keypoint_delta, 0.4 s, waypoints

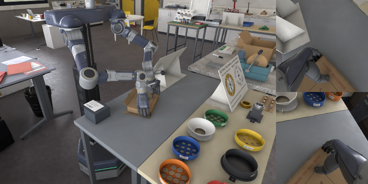R 67 691 961, 20 90 39, -3 40 -92, 64, tips 15 6 124, 21 84 125, 4 86 125, -12 86 122, -28 88 110. L 127 692 1133, -7 90 -43, -53 -40 -75, 65, tips 15 -5 124, 21 -84 126, 4 -86 125, -13 -86 122, -27 -86 110. Base. Camera 730, 0 50 86, 100 -1 0

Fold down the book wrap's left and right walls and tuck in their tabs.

R500504497501499494503490531t498510500i499501500m500500500r500500500l500500500 L503504500502499508481489474t499486500i500505499r500500500l499497499
